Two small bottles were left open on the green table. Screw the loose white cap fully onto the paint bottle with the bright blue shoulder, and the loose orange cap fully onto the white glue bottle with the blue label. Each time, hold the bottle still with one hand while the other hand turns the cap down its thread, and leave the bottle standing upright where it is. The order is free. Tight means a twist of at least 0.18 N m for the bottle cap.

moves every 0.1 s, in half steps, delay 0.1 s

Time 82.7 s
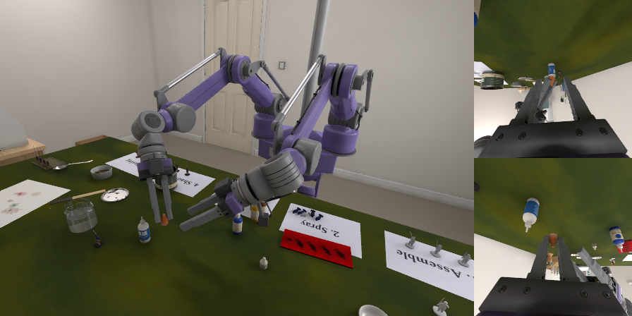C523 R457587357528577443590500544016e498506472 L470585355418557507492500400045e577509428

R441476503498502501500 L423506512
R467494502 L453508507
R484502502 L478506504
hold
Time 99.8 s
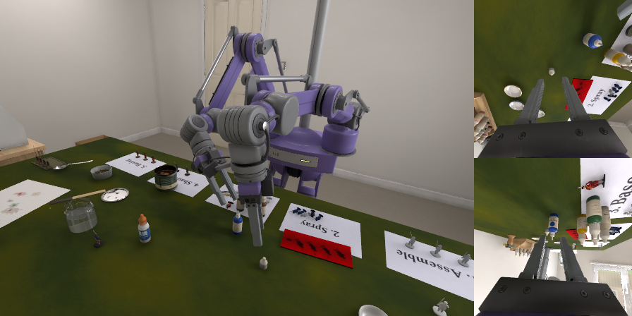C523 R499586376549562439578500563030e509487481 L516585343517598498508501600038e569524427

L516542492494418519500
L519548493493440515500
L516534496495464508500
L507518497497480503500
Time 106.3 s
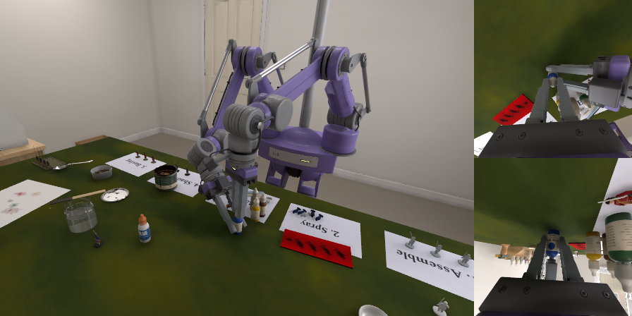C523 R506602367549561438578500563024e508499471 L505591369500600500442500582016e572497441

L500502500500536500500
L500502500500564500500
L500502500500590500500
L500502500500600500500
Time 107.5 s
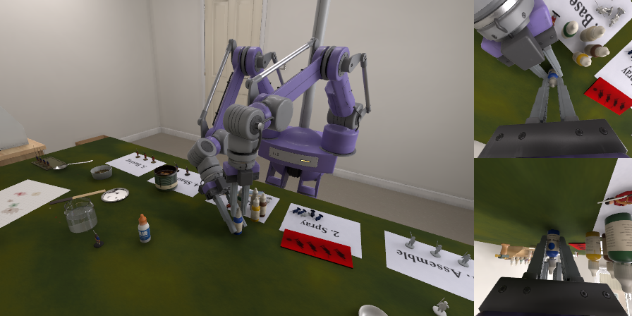C523 R506602367549562438578500563024e508499471 L505591369500600500598500521016e572497441

L500502500500604500500
L500502500500604500500
L500502500502604499500
L500502500502602499500
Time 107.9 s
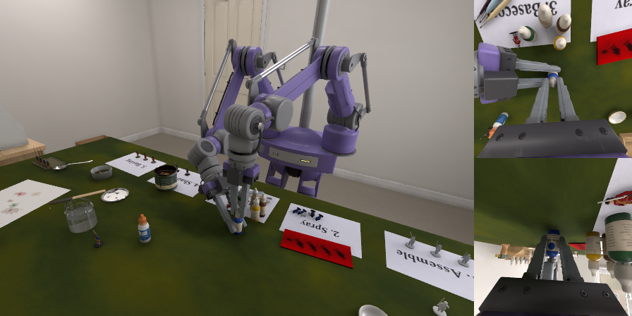C523 R506602367549562438578500563024e508499471 L505591369500600500583500445016e572497441

L500502500500602500500
L500502500500604500500
L500502500500604500500
L500502500500604500500
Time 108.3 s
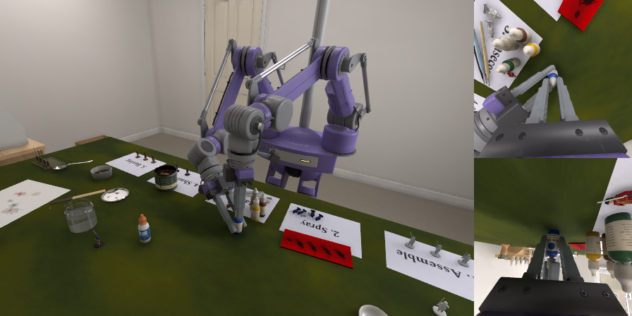C523 R506602367549562439578500563024e508499471 L505591369500600500519500402016e572497441

L500502500500604500500
L500502500502604499500
L500502500502604499500
L500502500500604500500
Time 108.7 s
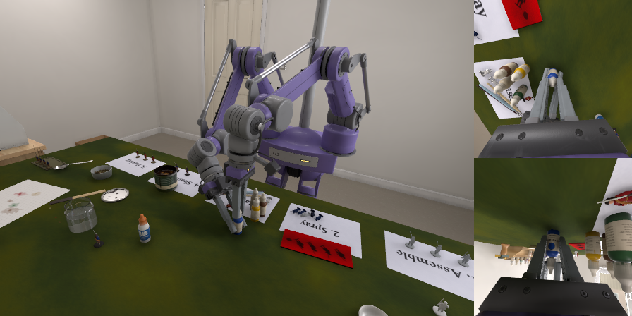C523 R506602367549562439578500563024e508499471 L505591369500600500443500418016e572497441

L500502500500604500500
L500502500500604500500
L500502500500602500500
L500502500500602500500
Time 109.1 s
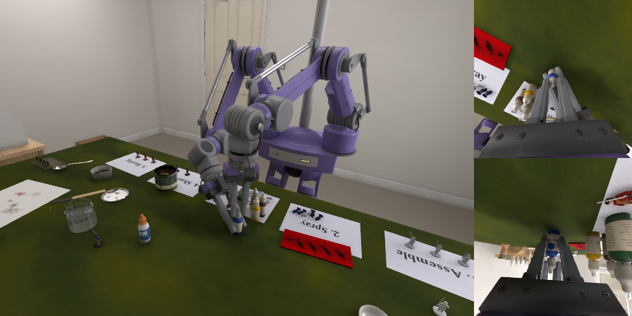C523 R506602367549561439578500563024e508499471 L505591369500600500401500483016e572497441

L500502500500598500500
L500502500500574500500
L500502500500548500500
L500502500500526500500
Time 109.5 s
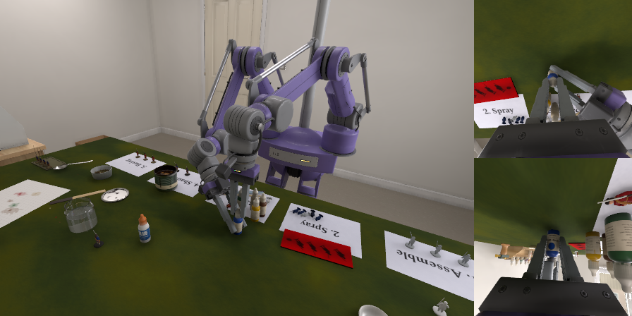C523 R506602367549561438578500563024e508499471 L505591369500600500411500545016e572497441

hold
hold
L500502500500498500510
L500502500500498500509
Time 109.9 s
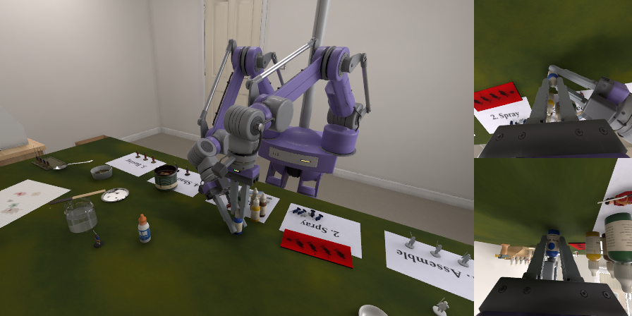C523 R506602367549561438578500563024e508499471 L505591369500600500414500552016e572497441

hold
hold
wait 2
L500498500500498500500
L500498500500482500500
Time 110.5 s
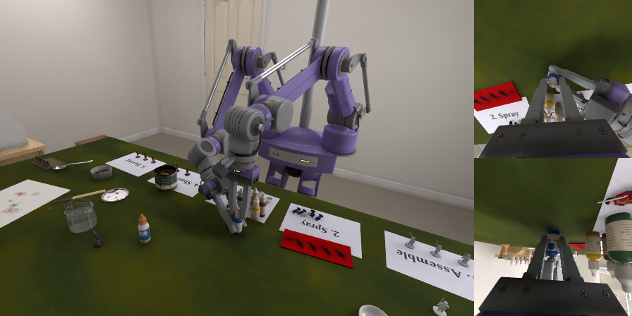C523 R506602367549562439578500563024e508499471 L505591369500600500414500551025e572497441

L500500500500462500500
L500500500500432500500
L500500500500408500500
L500500500500398500500
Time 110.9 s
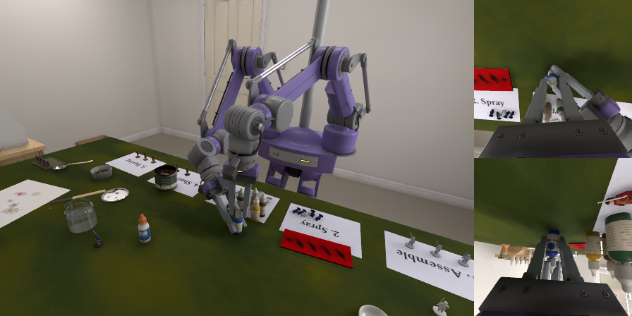C523 R506602367549562439578500563024e508499471 L505591369500600500401500513025e572497441

L500500500500394500500
L500500500500394500500
L500500500502394499500
L500500500502394499500
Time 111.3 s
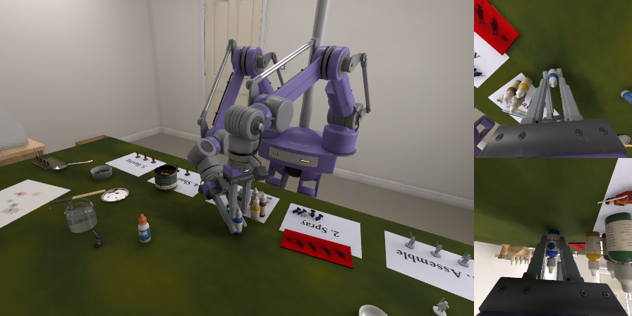C523 R506602367549562439578500563024e508499471 L505591369499600500422500438025e572497441

L500500500499394498500
L500500500499394498500
L500500500500392500500
L500500500500392500500
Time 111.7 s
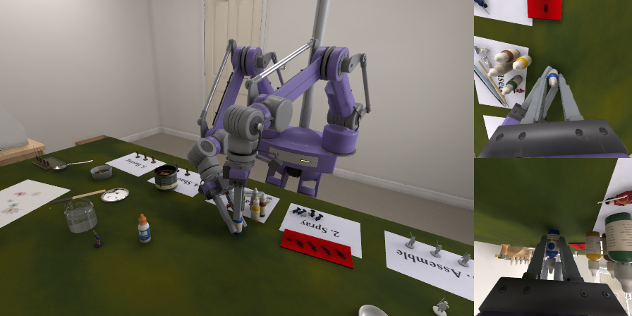C523 R506602367549562439578500563024e508499471 L505591369500600500492500400025e572497441

L500500500500394500500
L500500500500394500500
L500500500500394500500
L500500500500394500500
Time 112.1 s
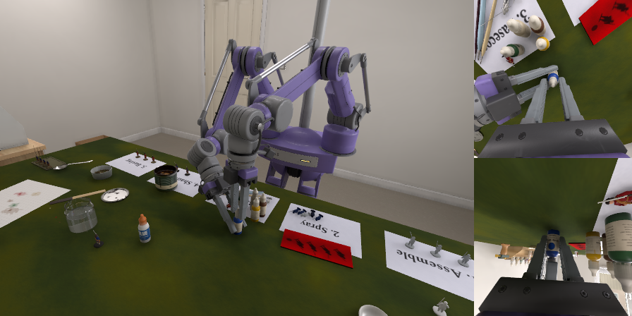C523 R506602367549562439578500563024e508499471 L505591369500600500567500426025e572497441

L500500500500394500500
L500500500500394500500
L500500500500394500500
L500500500500394500500
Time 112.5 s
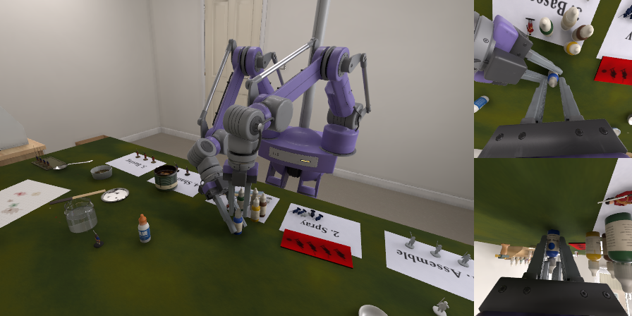C523 R506602367549562439578500563024e508499471 L505591369500600500600500498025e572497441

L500500500500400500500
L500500500500422500500
L500500500500448500500
L500500500500474500500
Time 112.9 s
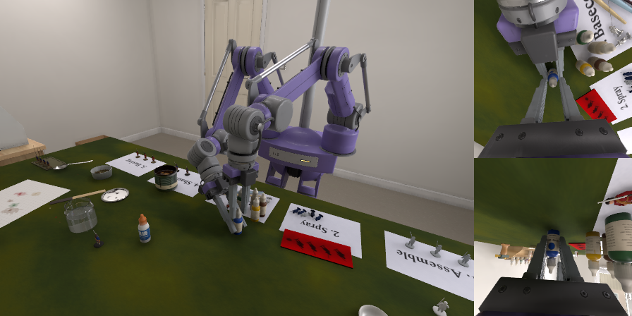C523 R506602367549562439578500563024e508499471 L505591369500600500580500560025e572497441

hold
hold
L500500500500500500475
hold
hold
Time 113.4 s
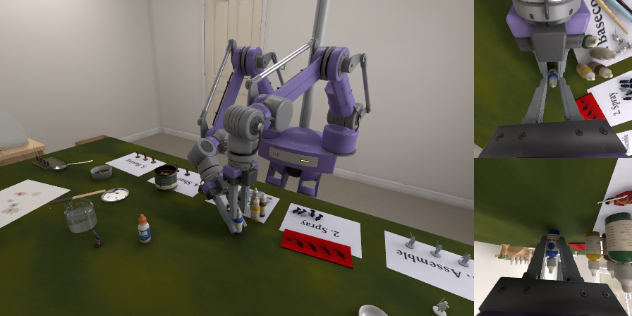C523 R506602367549562439578500563024e508499471 L505591369500600500575500566025e572497441

hold
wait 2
L500500500500502500500
L500502500500516500500
L500502500500536500500
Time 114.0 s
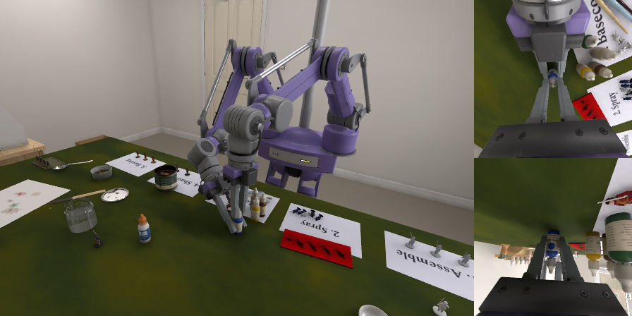C523 R506602367549562439578500563024e508499471 L505591369500600500575500566016e572497441

L500502500500564500500
L500502500500586500500
L500502500500596500500
L500502500500600500500
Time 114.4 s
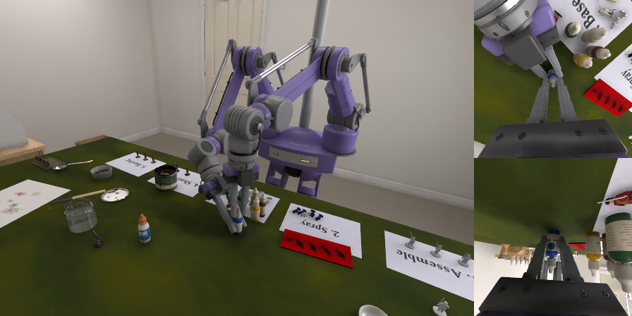C523 R506602367549562438578500563024e508499471 L505591369500600500597500526016e572497441

L500502500500602500500
L500502500500602500500
L500502500500600500500
L500502500500600500500
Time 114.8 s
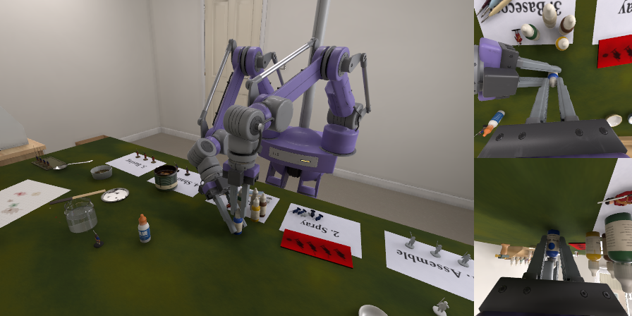C523 R506602367549562438578500563024e508499471 L505591369500600500587500451016e572497441

L500502500500602500500
L500502500502602499500
L500502500502600499500
L500502500500600500500
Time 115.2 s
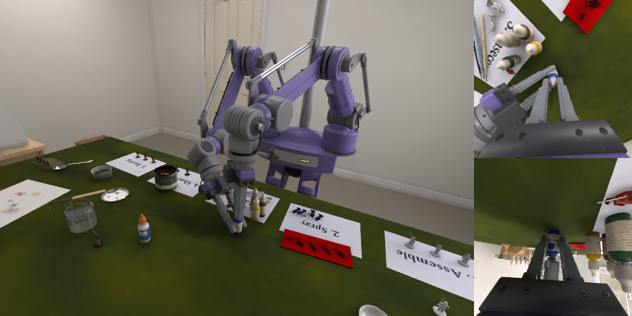C523 R506602367549562438578500563024e508499471 L505591369500600500527500404016e572497441

L500502500500602500500
L500502500500602500500
L500502500500600500500
L500502500500600500500
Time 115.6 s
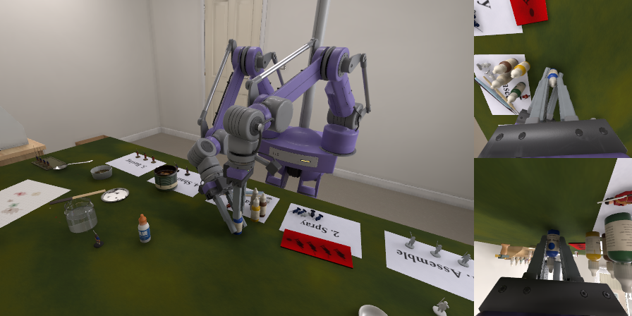C523 R506602367549562439578500563024e508499471 L505591369500600500452500412016e572497441

L500502500500602500500
L500502500500602500500
L500502500500600500500
L500502500500594500500
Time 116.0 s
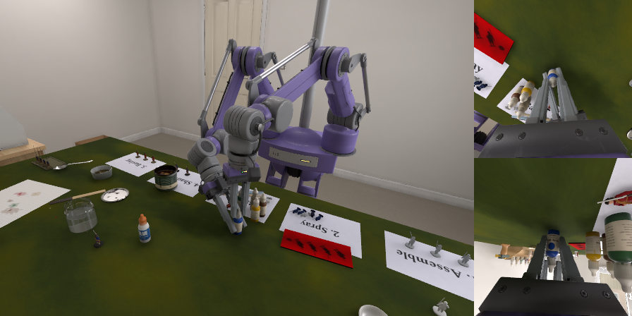C523 R506602367549562438578500562024e508499471 L505592369500600500404500471016e572497441

L500502500500574500500
L500502500500550500500
L500502500500526500500
hold
